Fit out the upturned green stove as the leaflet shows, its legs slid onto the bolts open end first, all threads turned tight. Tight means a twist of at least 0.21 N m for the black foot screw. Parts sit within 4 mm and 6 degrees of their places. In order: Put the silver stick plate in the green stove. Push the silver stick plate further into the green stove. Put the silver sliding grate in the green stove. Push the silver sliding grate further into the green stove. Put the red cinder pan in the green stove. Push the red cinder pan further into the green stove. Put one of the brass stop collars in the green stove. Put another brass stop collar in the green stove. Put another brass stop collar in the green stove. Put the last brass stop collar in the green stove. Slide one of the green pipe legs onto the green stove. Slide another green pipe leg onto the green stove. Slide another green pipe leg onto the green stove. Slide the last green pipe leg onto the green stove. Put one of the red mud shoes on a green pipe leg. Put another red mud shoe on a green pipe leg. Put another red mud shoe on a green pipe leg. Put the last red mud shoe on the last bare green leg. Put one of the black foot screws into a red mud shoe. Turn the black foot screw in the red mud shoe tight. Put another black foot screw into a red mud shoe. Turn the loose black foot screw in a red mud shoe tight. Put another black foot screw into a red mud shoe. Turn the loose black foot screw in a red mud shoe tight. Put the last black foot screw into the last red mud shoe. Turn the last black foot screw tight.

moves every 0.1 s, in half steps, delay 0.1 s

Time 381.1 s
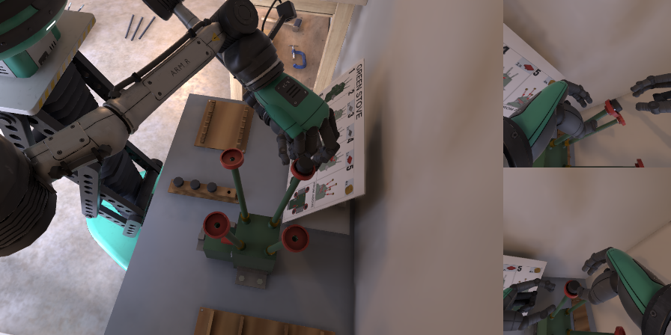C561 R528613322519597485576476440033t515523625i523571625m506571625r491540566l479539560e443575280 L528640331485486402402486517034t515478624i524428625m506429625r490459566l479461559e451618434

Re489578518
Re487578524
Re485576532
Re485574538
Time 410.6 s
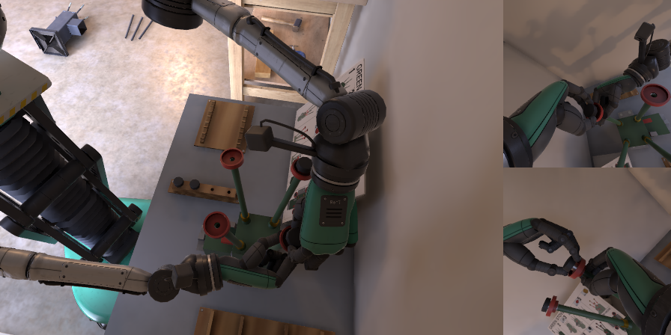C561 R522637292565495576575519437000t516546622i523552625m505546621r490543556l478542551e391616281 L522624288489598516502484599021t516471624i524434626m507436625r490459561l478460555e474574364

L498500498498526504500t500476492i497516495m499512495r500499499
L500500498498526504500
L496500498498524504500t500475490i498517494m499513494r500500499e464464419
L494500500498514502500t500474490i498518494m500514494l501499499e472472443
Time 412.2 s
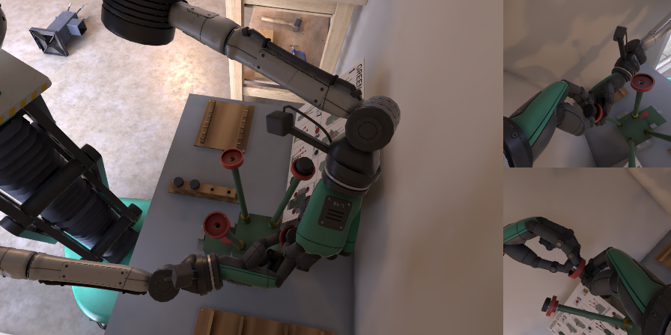C561 R522637292565495576575519437000t516546622i524552625m505546621r490543556l478542551e391616281 L522624288489598515524488596019t513470624i525435626m505436625r490457556l478459551e467567348

L500500496502498500500t503483495i497510497m500509497e506506514
L500500496502492500500t500501500i501500500m500501500l500501500e515518532
Ri494478489 L500500498504482498500i501499500m500499500l500501500e528534559
Rt505536477 L500500498506472496500t500501500i501499500m500498500
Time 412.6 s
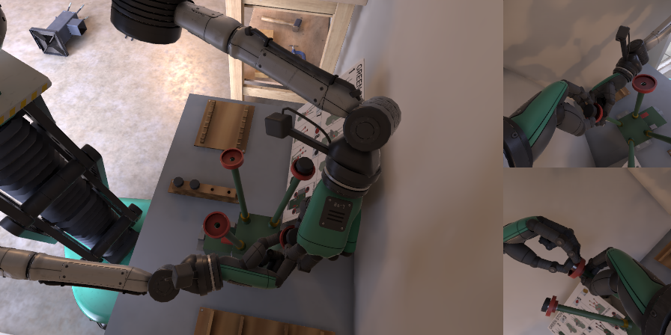C561 R522637292565495576575519437000t517546622i524553625m506546621r490543556l478542551e391616281 L523624287489598516514485598024t513472624i526432626m505434626r490457556l478459551e471571355

L500498500504464494500t500501500i500498500m500498500
Ri494476487 L498498498504462494500t500503500i500497500m500497500
L496498496504464494500t501504500i499497499m500497499r500502503l501501502
L498496494504464494500i498499499m501497499r500502507l501501505
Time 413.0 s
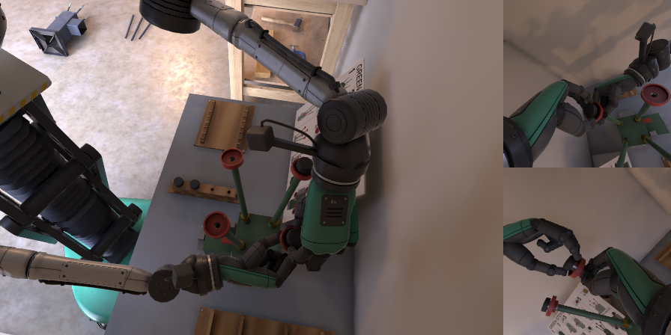C561 R522637292565495576575519437000t517546622i524553625m506546621r490543556l478542551e391616281 L522624288489598516490483598029t513475624i526430626m505431625r490458557l478459552e475576367

Ri494477488 L498498496506446490500m501499500
L496498498510422486500t501500500i499501500r500500503
L496496498512406486500r500500502l500500502
L496496496512400484500r500500502
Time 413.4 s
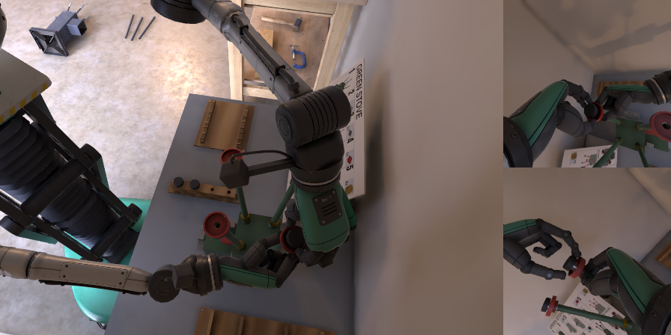C561 R522637292565495576575519437000t517546622i524553625m506546621r490543556l478542551e391616281 L522624288489598516440480578031t515476624i524430625m506430625r490459563l478460556e476577375

L496498494514398484500l500500502e497482466
L494500492514398484500r500500502
L496498494514398484500l501500502
L494498494514398484500e467484405
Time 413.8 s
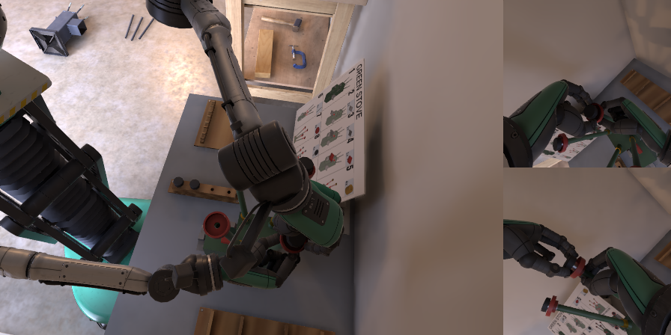C561 R522637292565495576575519437000t517546622i524553625m506546621r490543556l478542551e391616281 L522624288488598515402486512030t515476624i524430625m506430625r490460566l478460559e474574364

L494498496514412486500
L494498496510438488500
Rm498490493 L494500496508456492500l500501500
L496502498508460494500
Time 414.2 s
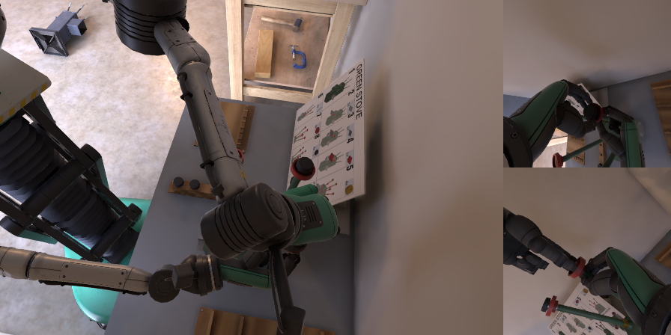C561 R522637292565495576575519437000t517546622i524553625m506546621r490543556l478542551e391616281 L522624287489598515408496462030t515476624i524430625m506430625r490460566l479461559e466572348

L496502496506462496500
L494500496506470496500
L494500496504484496500
L496500498
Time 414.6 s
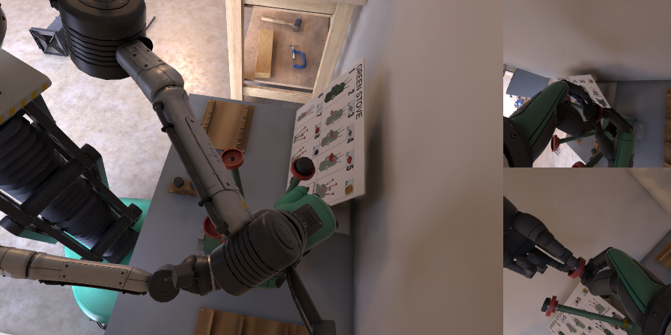C561 R522637292565495576575519437000t517546622i524553625m506546621r490543556l478542551e391616281 L522624287489598516418500442031t515476624i524430625m507429626r490460566l479461559e456569334

hold
hold
Lt500496500i500504500m500506499
hold
L498498496500506502500i500505500m500501499
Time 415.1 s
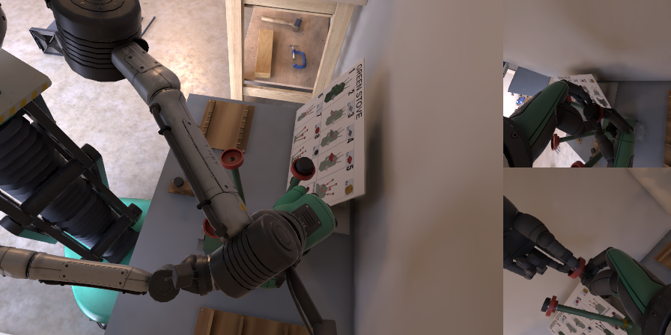C561 R522637292565495576575519437000t517546622i524553625m506546621r490543556l478542551e391616281 L522624288489598516418501442027t515474624i524432625m507431626r490460566l479461559e456569335

L498498496498518504500t500502500i500505500m500500499
L498498498494538506500t501494499i499503499m500505498
L498498498492554508500t502476493i498511496m499513496r500500498l500499498e567510592
L498498498492560510500t504462484i497519493m499520492r500500497l501500497
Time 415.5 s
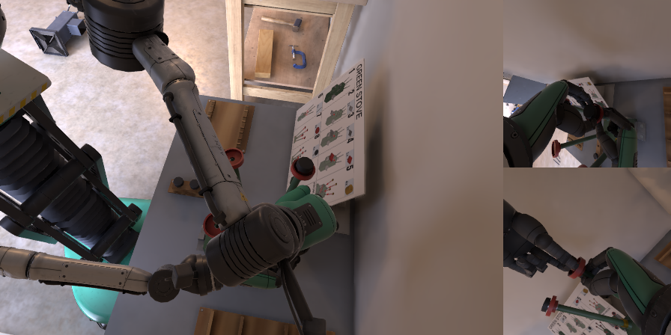C561 R522637292565495576575519437000t517546622i524552625m506546621r490543556l478542551e391616281 L522624288489598516408497460026t515474624i524434625m507432625r490460566l479461559e467572349

L498498498490574512500t504459480i497522491m499520491l501499497
L502498498488590516500t504460481i497524491m499517493r500500497l501499497
L502498498489600518500r500500497
L502498498489602518500l500500498
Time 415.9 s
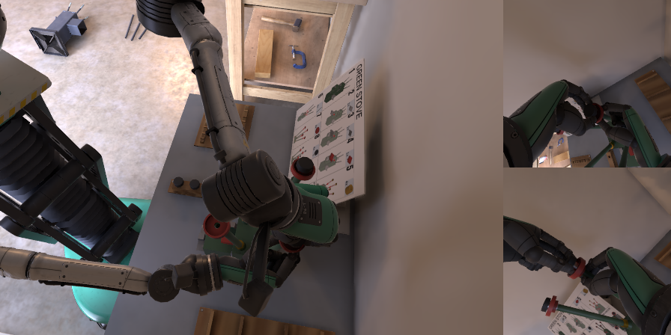C561 R522637292565495576575519437000t517546622i524552625m506546621r490543556l478542551e391616281 L522624288489598516403486519020t517471624i523433625m505438624r490460562l479460555e475574368

L502498496486602516500t502460480r500500497l500500498
L502500496486602516500t501462481m501514493l500500498
L502500496487602518500t501463482r500499497l500499498
L502500496489600518500t500465484i497523492m501513494l500499498
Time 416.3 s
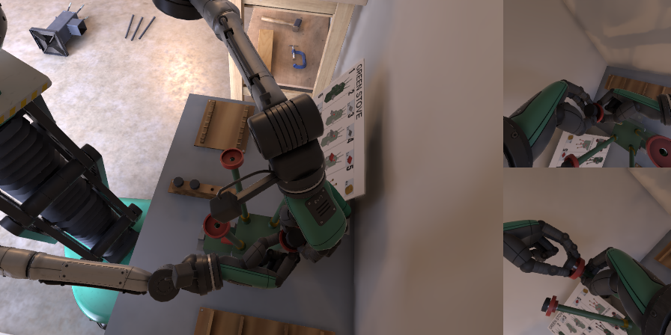C561 R522637292565495576575519437000t517546622i524552625m506546621r490543556l478542551e391616281 L522624288489598517446480582019t517470624i524433626m505438624r490460559l479460553e476576374

L500500496488578514500
L498500496492548508500t499467485r499499499l500499499
L498500498496532506500t499471488i498520493m499512495r499499499l500499499
L498500498498528504500t498478492i499516495m500508497r500499499
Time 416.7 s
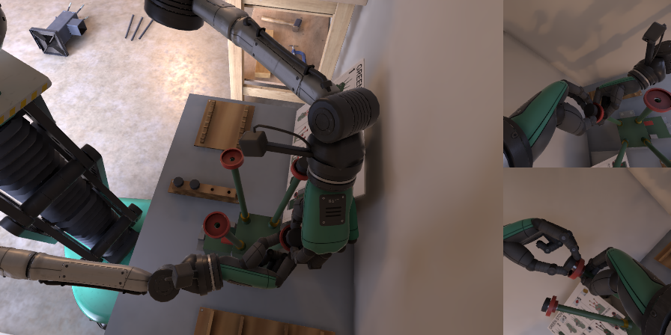C561 R522637292565495576575519437000t517546622i524552625m506546621r490543556l478542551e391616281 L522624288489598516494484599020t516470624i523433626m506437624r490458557l478458551e474576366

L498500498498526504500m500509496r500499499
L498500498498526504500
Ri494478489 L498500496498528504500t501476491i497517494m500511495
L494500498498524504500t503468486i496521492m499515493e466456421
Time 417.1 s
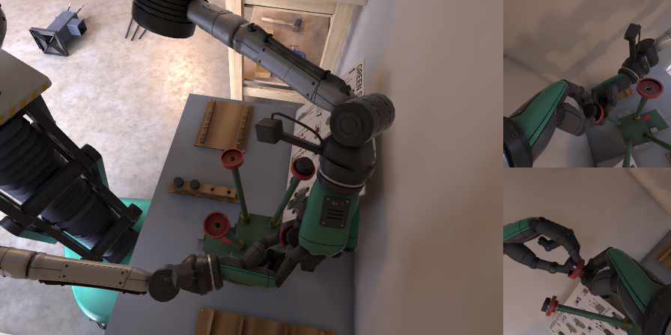C561 R522637292565495576575519437000t517546622i524552625m506546621r490543556l478542551e391616281 L523624287489598516518487597020t514470624i525433626m506436624r490457556l478458551e471571354

Lt503466485i496522492m499516493
Lt503471488i496519493m499513494
Lt505467485i496521492m500515493
Lt506464483i495523491m500517492
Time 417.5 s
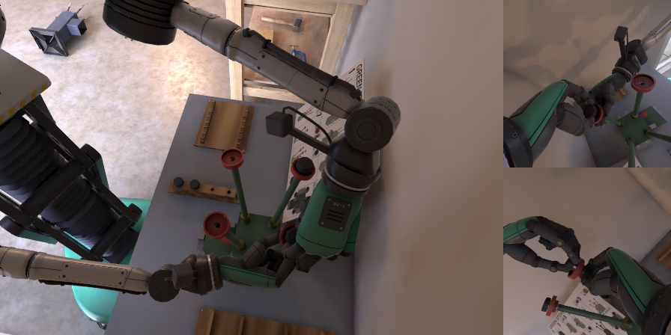C561 R522637292565495576575519437000t517546622i524552625m506546621r490543556l478542551e391616281 L522624287489598515523488597020t512470623i525434625m506436624r490457556l478458551e468567349

Lt507462481i495524490m500518491
L498498496500500500500
hold
Lt508462481
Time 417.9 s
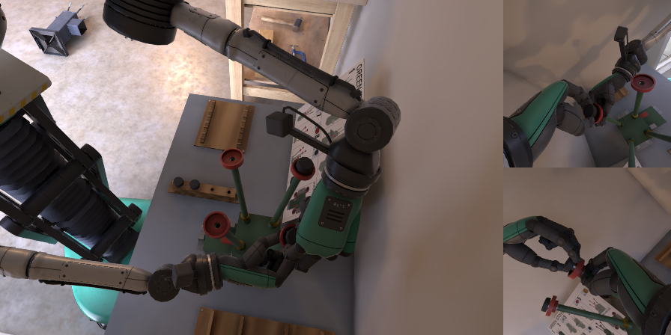C561 R522637292565495576575519437000t517546622i524552625m506546621r490543556l478542551e391616281 L522624287489598515523488597020t512470623i522433625m507436624r490457556l478458551e468567349

hold
Lt505472489i499518494m499513494
L498500498504496498500t501491498i500505499m500504499e509514518
L500500498504488498500t500501500i500499500m500499500e521528541
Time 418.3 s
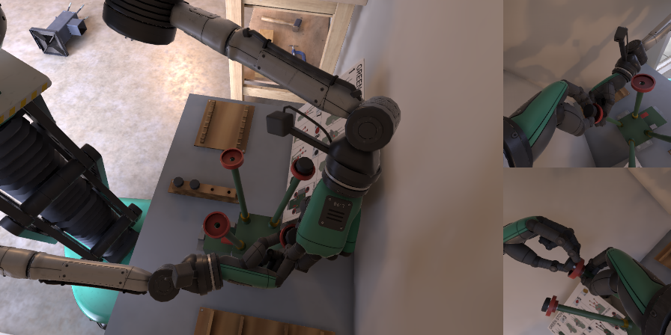C561 R522637292565495576575519437000t517546622i524553625m506546621r490543556l478542551e391616281 L522624287489598515522487597020t512470624i523433625m507436624r490457556l478458551e469568350

L500500498504476496500t500501500i499498500m500499500
L500500500506466494500t500502500i499498500m500499500
L498498500506460494500t500502500i499498500m500498500
Rm498490493 L498498498504460494500t500503500i499497500m500497500
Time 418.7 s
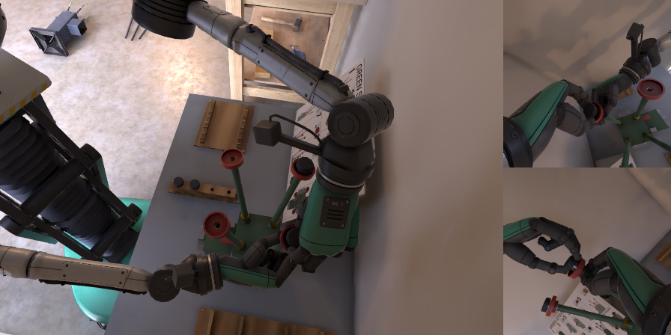C561 R522637292565495576575519437000t517546622i524553625m506546621r490543556l478542551e391616281 L523624288489598517499483599026t512473624i522430626m507433625r490457556l478458551e474576364

L498498496504460492500m500498499
L498498496506448490500
L496498496510424488500t501502500i501501500m500501500r500502503l500501501
L494498496512406486500t502502501i502503500m500500501r500502506l501502505
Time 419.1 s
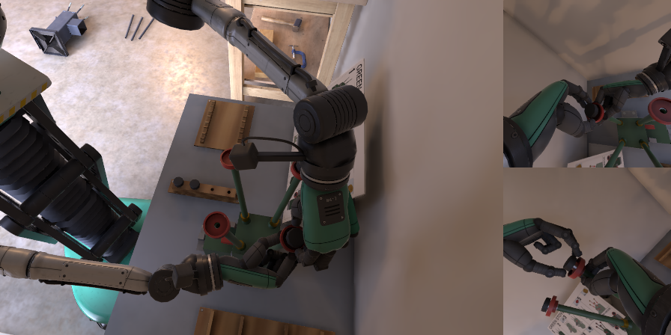C561 R522637292565495576575519437000t517546622i524553625m506546621r490543556l478542551e391616281 L522624288489598517458480588030t512475624i522428626m507431624r490458556l478458551e475579373

L494496496512400484500t503501501r500502506l500502504
L496496494511398482500r500500503l501502506e497488474
L496498492513398482500r500500502
L496500494514398484500r500500502l501500504
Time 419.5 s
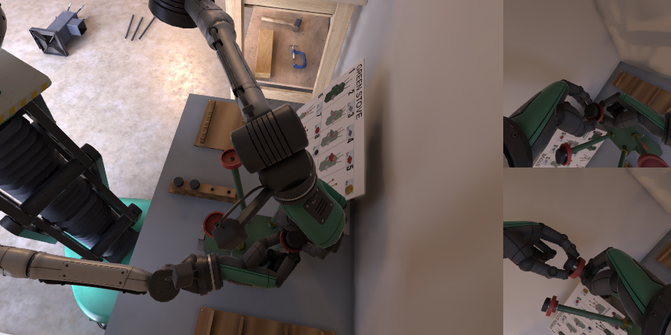C561 R522637292565495576575519437000t517546622i524553625m506546621r490543556l478542551e391616281 L522624288489598515404485524030t515476625i524430626m507431625r490460563l479461558e475577369

L494500494514398484500r500500502l500500502
L494498496514410486500r500500502
L494498496512436490500r500500502
L494500496508454492500
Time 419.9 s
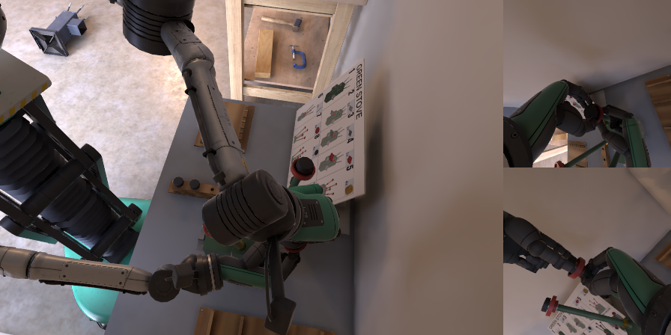C561 R522637292565495576575519437000t517546622i524553625m506546621r490543556l478542551e391616281 L522624287489598515405494470030t515476625i524431626m507431625r490460565l478461559e468575350

L494502496506460494500
L494502496506460494500
L494502496506468496500
Ri494478489 L494500496504484498500m499499501
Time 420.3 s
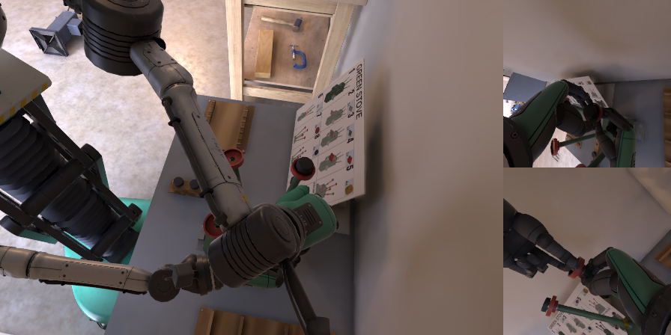C561 R522637292565495576575519437000t517546622i524553625m506546621r490543556l478542551e391616281 L522624287489598515417499444030t515476625i524431626m507431625r490460566l478461559e457570336

Rm498489492 L496500498
hold
hold
Lt500499500i500506500m500505500
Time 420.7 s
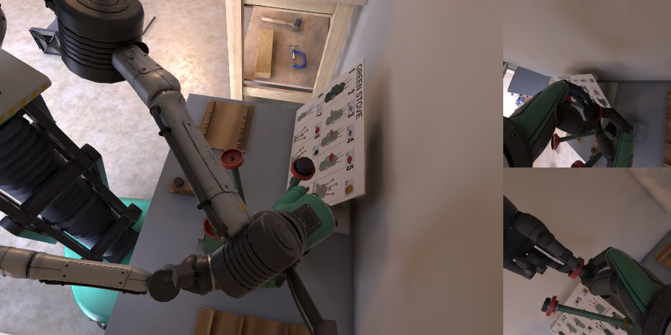C561 R522637292565495576575519437000t517546622i524553625m506545620r490543556l478542551e391616281 L522624288489598516418500443030t515476625i524431626m506431625r490460566l478461559e456570335

L498500498
L498500500500506500500i500507500m501505500e529500529
L498500498498518502500t500498500i500503499m501500500
L498500498496540508500t502482495i499510497m500506497r500500499l500500499
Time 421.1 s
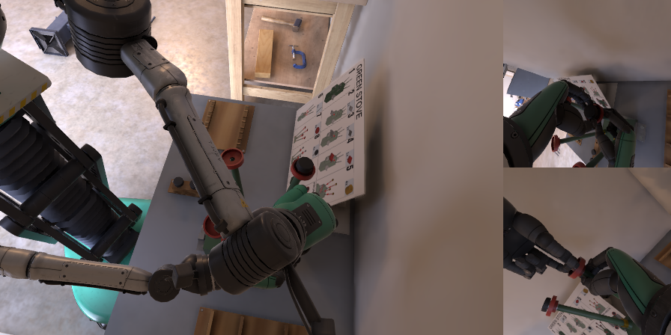C561 R522637292565495576575519437000t517546622i524553625m506545620r490543556l478542551e391616281 L522624288490598516415500448025t515476625i524435626m506436625r490460566l478461559e461570340

L498498498492558510500t503466487i497517494m499513494r500500497l501500497
L500498498490566510500t505457480i496523491m499518491
L500498498490580514500i496524490r500500497
L502498498488594516500t505458479i497527489m499516492r500500497l501499497
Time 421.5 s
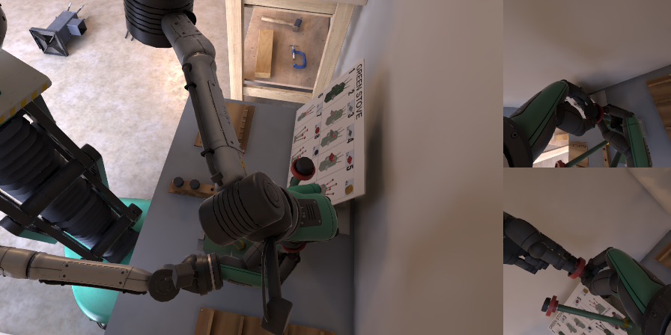C561 R522637292565495576575519437000t517546622i524553625m506545620r490543556l478542551e391616281 L522624288489598517401488505020t516472624i523434626m507439624r490460562l479461556e473573360

L502498498487600518500t504459480e527504589
Rm499490493 L500498498487602518500t503462482i495525490m499515493r500500497
L500498494487602518500t505468487i490520493m500507498r500499497l500500498
L500498494489602518500t505477492i490517494m501504499l500500498
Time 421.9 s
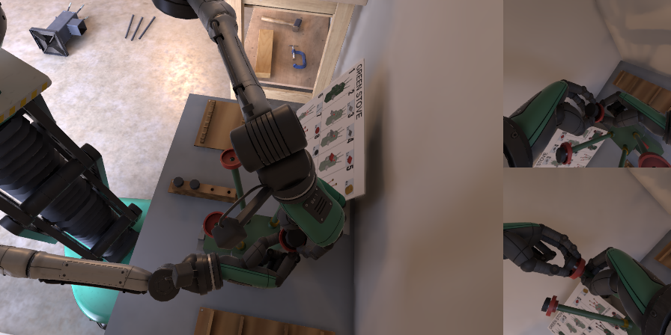C561 R522637292565495576575519437000t516547622i524552625m505545620r490543556l478542551e391616281 L522624288489598516427481566016t513469623i527433626m505442623r490460559l479460554e477575375

L498498494488602516500t505482494i495516495m501502500r500499497l500500498
L496500494488596516500t503488497i495515496m501499501l500499498
L494500494490570512500t501493498i497513496m501497501r499499498
L494500494494542508500
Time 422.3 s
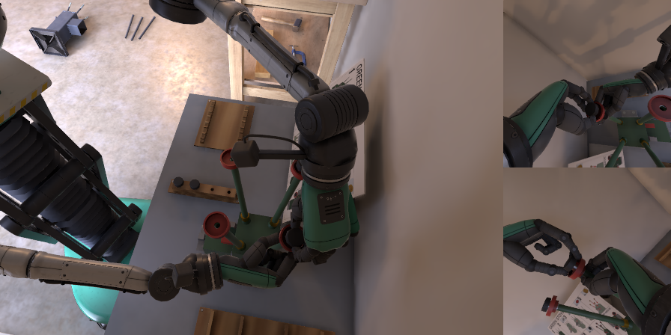C561 R522637292565495576575519437000t516546622i524552625m505545620r490543556l478542551e391616281 L523624288490598516485483597018t516470624i525431627m506441624r490459556l479459551e475576370

L494500496498528506500t501489497i497517495m501500500r499498499l500499500
L492498496498526506500t502482494i496521493m500503499r500499500
L492500498498526506500t503473489i495526490m500508497
L492500498500524506500t503472489
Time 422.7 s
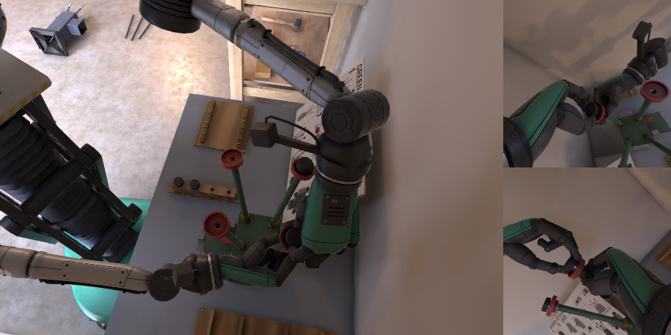C561 R522637292565495576575519437000t516546622i524552625m505545620r490543556l478542551e391616281 L523624288489598515506486599017t515469624i525432626m505441623r490457556l478458551e474574363

L492500498500524504500t504472488i495528490m500508497
L490502498500526504500t504471488
L488500500500520504500t504472489i497526491e466460423
Lt503474489i499524492m501506498e477474453
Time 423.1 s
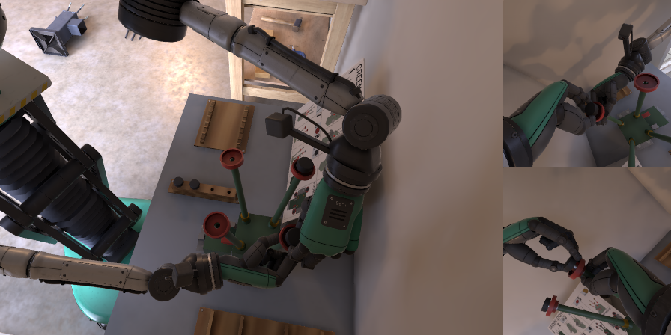C561 R522637292565495576575519437000t516546622i524552625m505545620r490543556l478542551e391616281 L523624288490598514522488597016t515468624i521431627m505442623r490457556l478458551e468568350

Rt505536476 Lt503476491i500523493m501505499
Lt503479492i499522493m501504499
Lt503482494i498520494m501503499
L496498498500500500500t504483495
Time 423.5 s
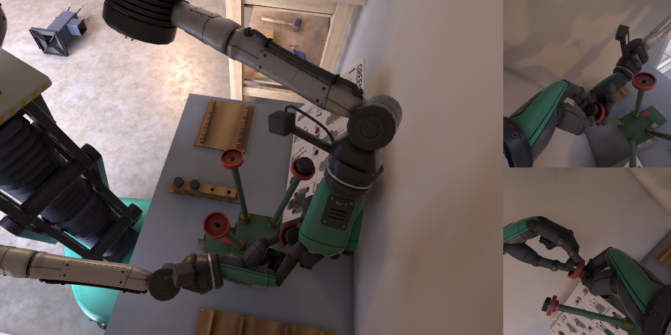C561 R522637292565495576575519437000t516547622i524552625m505545620r490543556l478542551e391616281 L523624288490598515523488597017t513469624i526432627m505440624r490457556l478458551e468567349

hold
hold
hold
Rt506536476 L496498498500500500500
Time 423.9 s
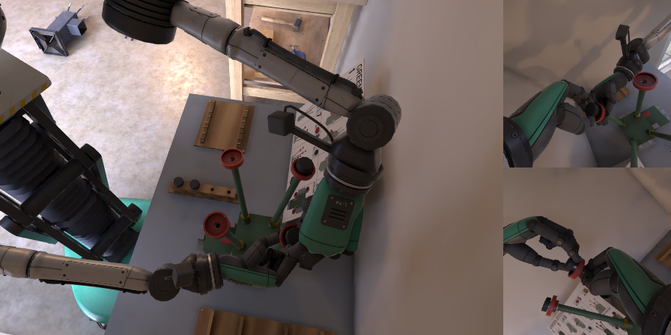C561 R522637292565495576575519437000t516547622i524552625m505545620r490543556l478542551e391616281 L524624287490599514523489597017t514469624i526432627m506440624r490457556l478458551e468567349

hold
L496498498
Rt505535476i494479489m499491494
L498498498500500500500t505482494i495519494m500503499
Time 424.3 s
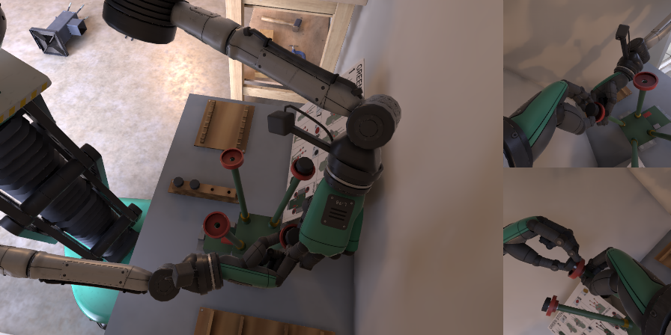C561 R522637292565495576575519437000t516547622i524552625m505545620r490543556l478542551e391616281 L524624287491599513523489597017t514469624i526433627m506440624r490457556l478458551e468567349

Rm499492495
Rt504533475i495480489m498493495 L496498498
Rt504533476
Rt504533478 Lt503486495i497516495m500502499
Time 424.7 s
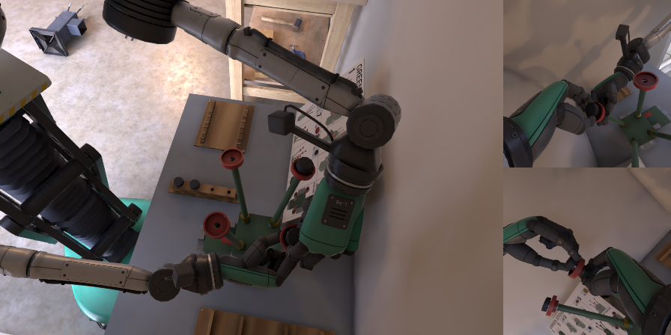C561 R522637292565495576575519437000t517547621i523553625m507545620r490543556l478542551e391616281 L524624287491599513523490597017t515469624i524432627m506440624r490457556l478458551e468567349

R489502480i496479490m498493496 L494498498504496502500t501495499i499506499m500501500e508510516
R487502480 L492500500508490502500t500501500i500499500m500499500
L492500500508480500500
Ri496477489m498492495 L492498500506468496500t501502500i500498500m500498500
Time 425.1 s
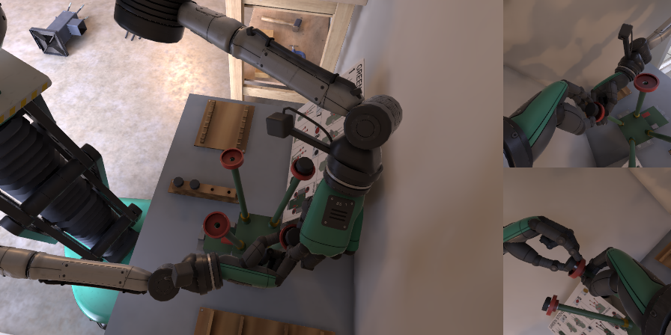C561 R522637292565495576575519437000t516547621i522554625m506545620r490543556l478542551e391616281 L523624288489598516515486598021t514471624i525430627m505439624r490457556l478458551e471572356

R487504480t505534479 L494498500506460494500t501502500i500498500m500498500
Re491504482 L494498498506460494500t501505500i499496499m500494500r500500501l500500501
R487502478 L494498496504460494500i499498499m501493500r500500503l501502503
R485502478i494476488 L494498494506452492500i499501499m501493500r500501503l501502505
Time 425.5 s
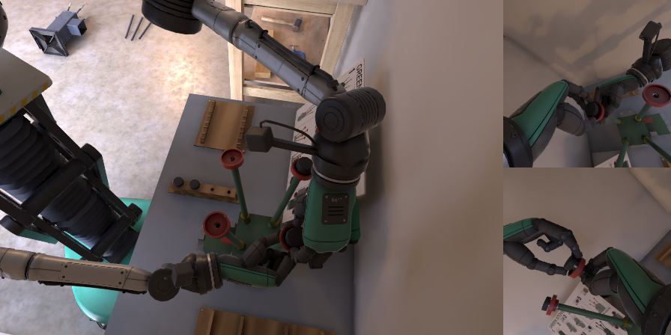C561 R522637292565495576575519437000t517548622i524554626m506545620r490543556l478542551e390616279 L523624288489598516486483597030t515475624i524427626m506433625r490458557l478459552e475578369

Ri494477488m498491494 L494496496510428488500i500503499m501497500r500502507l500501503
L492496496512408484500l500500502
L492496496511400482500m500501501r500500504l500500502
L492496494512398484500i500501500r500500502
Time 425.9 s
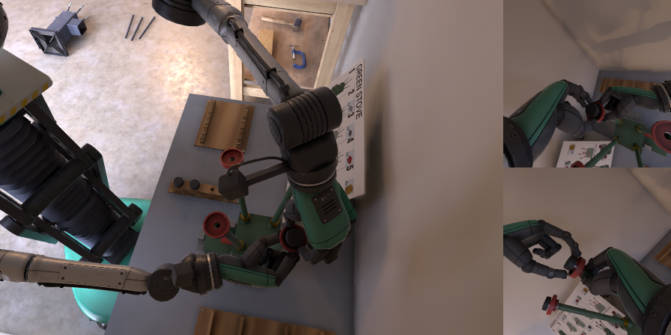C561 R522637292565496576575519437000t517548621i524554625m506546620r490543556l478542551e390616279 L523624289489598516423481561031t515476624i524430625m506430625r490459564l478460557e476578374

L492496492514398484500r500500502l500500502
L492496492514398484500l500500502e484484426
L492496492513398482500e473482411
L492496494514406484500e463482403
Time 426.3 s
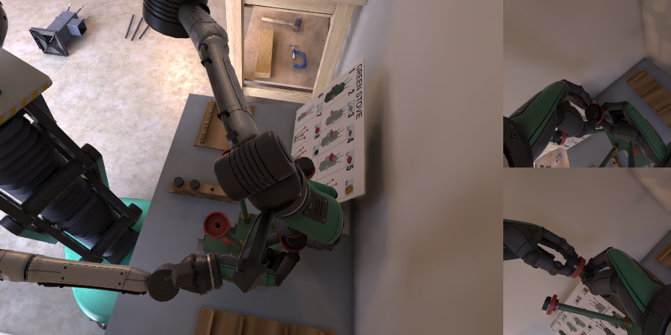C561 R522637292565495576575519437000t517548621i524554625m506546620r490543556l478542551e390616279 L522624288489598515401489499032t514477624i524430625m506430626r490459566l478460559e472576361

L490498494512428488500
L490498494510448492500l501501501
L492500496508456494500t501498500
L492500496508458494500
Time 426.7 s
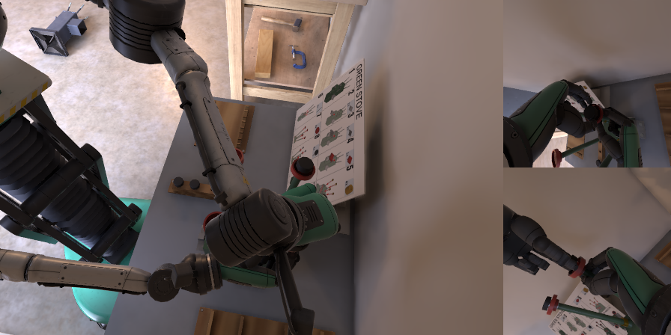C561 R522637292565495576575519437000t517548621i524554625m506546620r490543556l478542551e390616280 L522624288488598515413497451031t515477624i524430625m506430626r490460566l479461560e464573344

L492500496506468494500
Lt501498500
hold
hold
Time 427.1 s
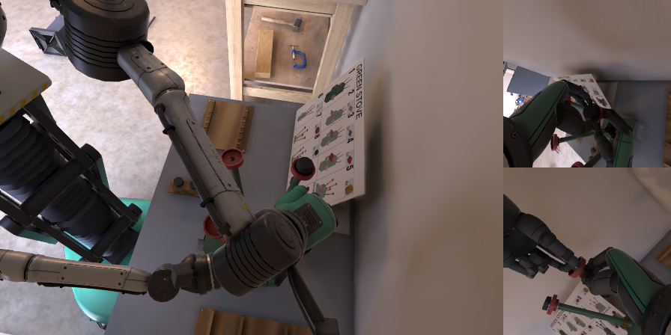C561 R522637292565495576575519437000t517548622i524554625m506546620r490543556l478542551e390616280 L522624288489598515418500442031t515476624i524430625m506430626r490460566l479461560e457570336

hold
Lm500501500
L494496496t500499500i500505500m500506500
L492496496
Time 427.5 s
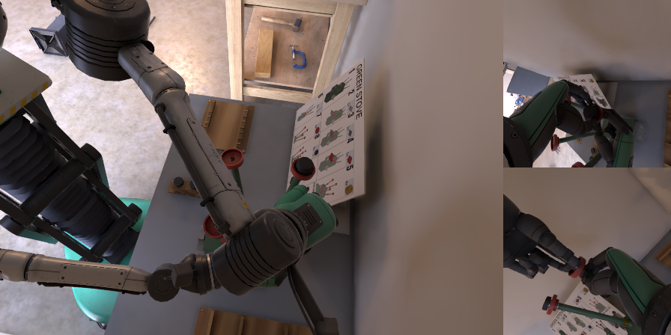C561 R522637292565495576575519437000t517548622i524554625m506546620r490543556l478542551e390616280 L522624288489598516418500443030t515476624i524431625m506431626r490460566l479461560e458570336

L494496496500506500500i500505500m500501500e517500520
L494498494498518502500m500502499e535502541
L496498496496540506500t501491498i499503499m500506498r500500499l500500499
L496496496494558510500t501489498i499503499r500500498l500499498
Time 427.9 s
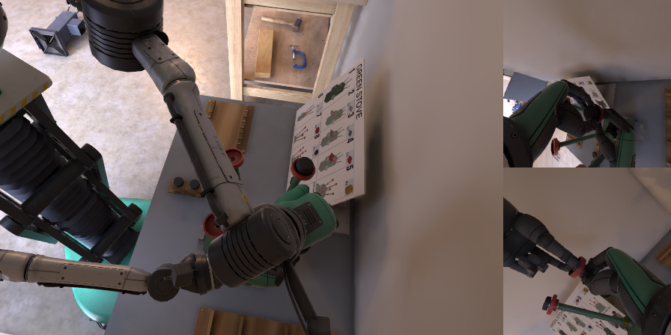C561 R522637292565495576575519437000t517548622i524554625m506546620r490543556l478542551e390616279 L522624288489598516408496461025t516476624i524436625m506434626r490460566l479461559e465571345

L494496498490566510500t500488498i499504499m500507498r500500497
L496496496488580512500t499488497l500499498
L496496496488594516500t498487497i499506499m500508497r500500498
L496496496489600518500t498486496i499506498l500500498
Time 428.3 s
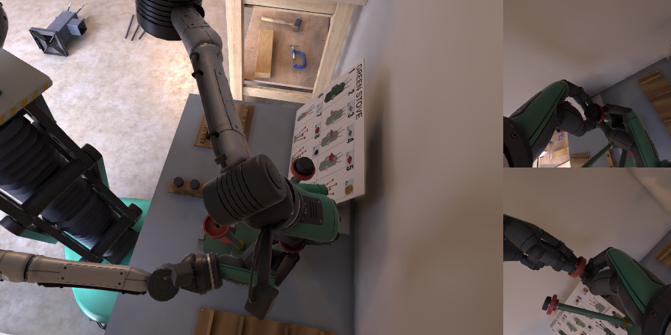C561 R522637292565495576575519437000t517548622i524554625m506546620r490543556l478542551e390616279 L522624288489598516404485524025t517474624i523435625m506434626r490460563l478460557e474574365

L496498498489600518500t498486496i499507498m500509497r500499498
L496498496486602516500
L496498496487602518500t500484496i499509498m500510497
L496500496487602518500
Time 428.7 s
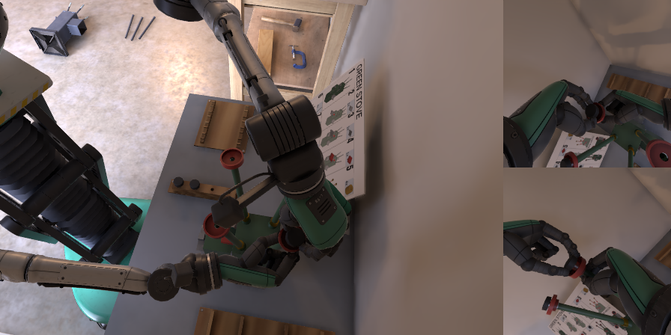C561 R522637292565496576575519437000t517548622i524554625m506546620r490543556l478542551e390616279 L522624288489598517442480579023t516472624i524433626m506434626r490459561l478460556e476576375

L494500496488596516500t501484495i499511497m500510496
L490500494490572512500t500483494m500511495r500500499l501500499
L488500494494544510500t500482494i498513496
L486500494498530508500t500482494i498514496
